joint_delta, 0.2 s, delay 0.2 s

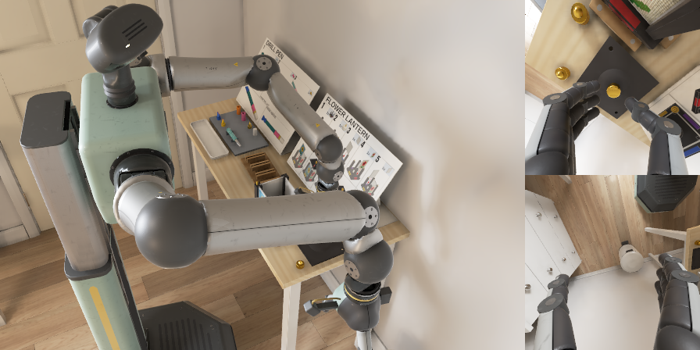R joints -5 127 -3 105 -70 33 22, 413 -530 354, 0 0 -100, 0 100 0, 126, tips 0 -75 145, 23 74 147, 0 74 147, -23 74 147. L joints 90 0 -118 70 -62 12 30, 551 -27 73, -4 -4 -100, 67 74 -5, 36, tips 0 28 145, 23 -26 147, 0 -26 147, -23 -27 147. Torso joints 759. Base. Camera 135 -968 1209, 18 72 -67, 97 -24 0

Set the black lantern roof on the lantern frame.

R499500500499500500499500 L494499497497505493500501t500499500i500500500m500500500r500501500 B500500500
